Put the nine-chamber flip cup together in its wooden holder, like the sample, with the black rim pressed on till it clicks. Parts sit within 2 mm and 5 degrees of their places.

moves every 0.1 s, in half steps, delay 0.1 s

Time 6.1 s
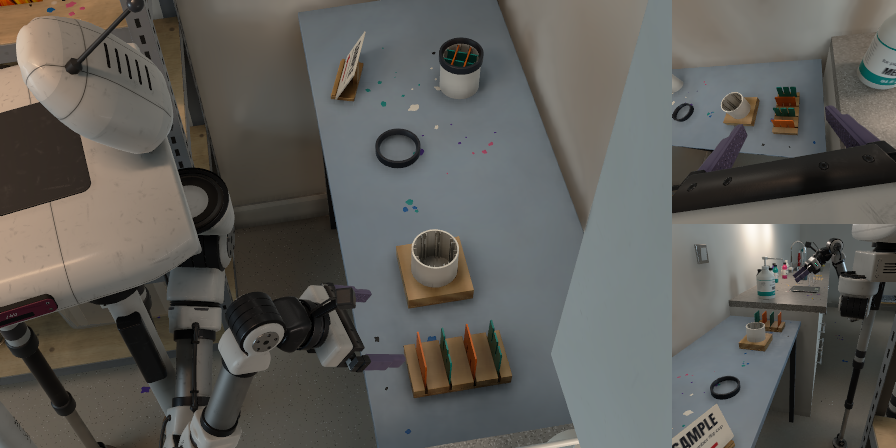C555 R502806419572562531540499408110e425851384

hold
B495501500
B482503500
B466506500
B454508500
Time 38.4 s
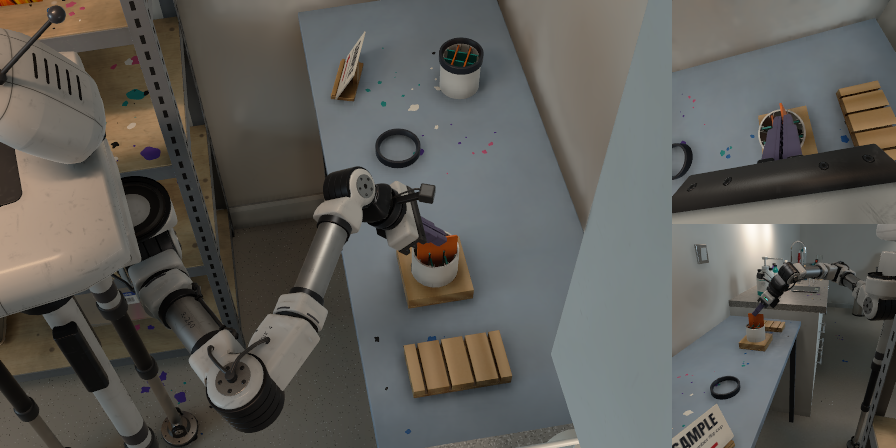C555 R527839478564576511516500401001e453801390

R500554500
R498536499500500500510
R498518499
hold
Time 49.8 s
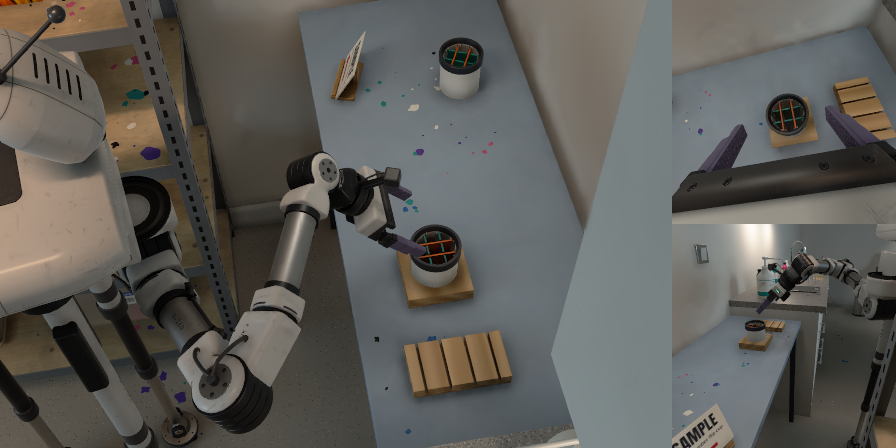C555 R516828480568573511516500401110e449797388

hold
hold
hold
hold
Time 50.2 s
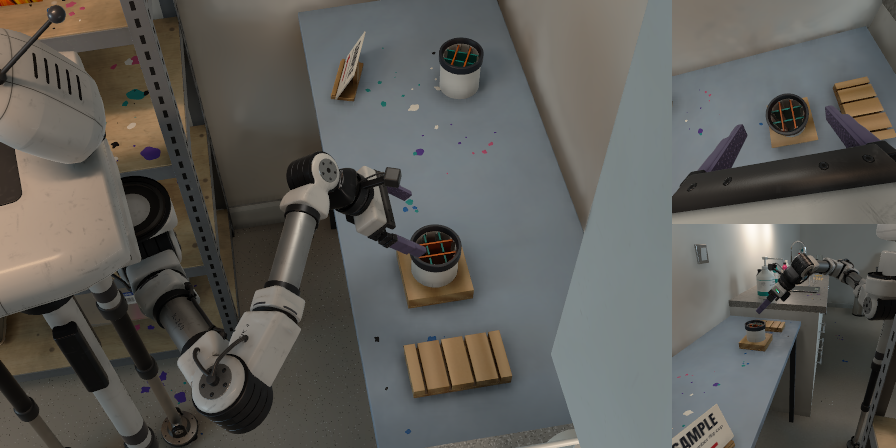C555 R516828480568573511516500401110e449797388

done
